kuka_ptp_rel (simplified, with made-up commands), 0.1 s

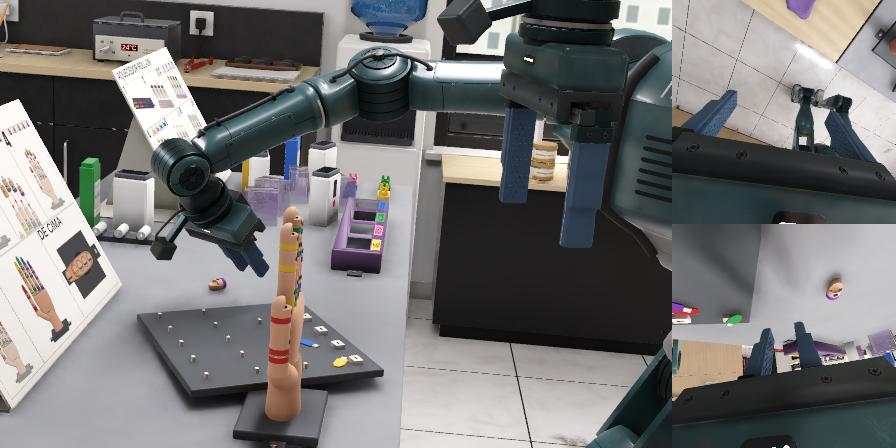R joints 90 26 -119 49 97 -107 -20, 501 -364 59, -51 -41 -76, 63 -77 -1, 27. L joints -15 125 33 105 126 -94 31, 380 340 332, 0 0 -100, 0 -100 0, 110. Torso joints 359. Base. Camera 684 1033 512, -20 -94 -27, -98 19 7

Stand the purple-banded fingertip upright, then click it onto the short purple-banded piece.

; hold
